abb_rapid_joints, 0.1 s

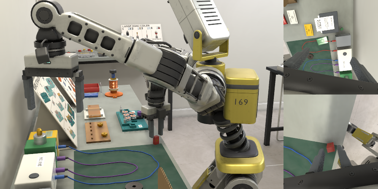R joints 104 17 -107 133 -89 72 -21, 243 -33 867, 0 0 -100, -71 -70 0, 34. L joints 149 58 -132 54 -74 115 -102, 398 540 1160, 0 0 -100, 100 0 0, 110. Torso joints 348. Base. Camera 51 1285 1413, 18 -94 -28, -98 -18 -1
T_ROB_R: MoveAbsJ [103.7,17.2,-106.8,132.6,-88.6,72.0,-21.2], vmax, fine, tool0;
T_ROB_R: g_MoveTo 33.8;
T_ROB_L: MoveAbsJ [149.0,58.2,-131.8,53.6,-74.2,115.2,-102.1], vmax, fine, tool0;
T_ROB_L: g_MoveTo 110.0;
Set_torso [348.2];
Set_base [0.0,0.0,0.0];

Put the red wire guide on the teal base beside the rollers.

T_ROB_R: MoveAbsJ [102.0,16.7,-108.8,132.3,-91.6,71.2,-20.6], vmax, fine, tool0;
Set_base [0.1,0.0,0.0];
